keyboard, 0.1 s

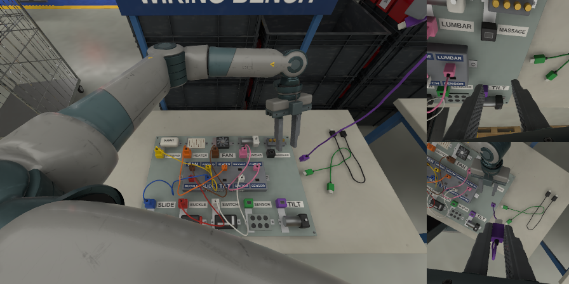R 310 104 301, 0 100 1, 92 0 38, 19. L 251 508 311, 14 85 -51, 96 0 27, 45. Base. Head 19 57. Camera 644, 0 84 54, 100 0 0

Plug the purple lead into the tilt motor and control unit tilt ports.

R> a11 w2 x19
